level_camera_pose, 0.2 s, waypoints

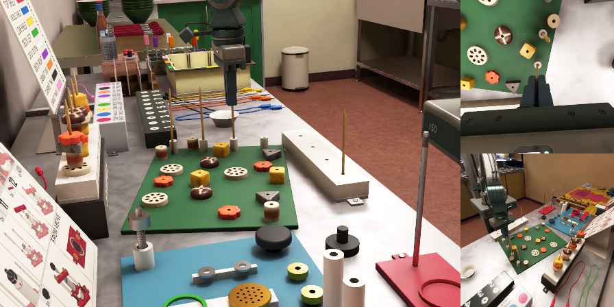R -13 293 1123, 0 100 0, -21 0 98, 4. Base. Camera 422, -2 35 94, 100 5 0
R497573531500600500479500598004 B500500500

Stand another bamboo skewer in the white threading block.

R502569527501600500479500598000
